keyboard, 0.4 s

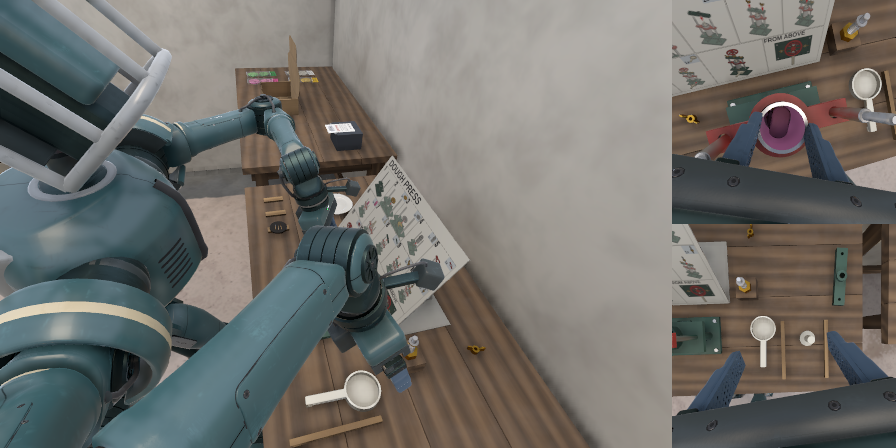R 85 424 216, 35 94 6, 42 -9 -90, 92. L 21 531 515, 34 93 -9, -21 -2 -98, 48. Base. Camera 749, 4 67 74, 100 -5 0

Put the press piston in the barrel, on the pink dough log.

L> a8 r23 w1 q1 z12
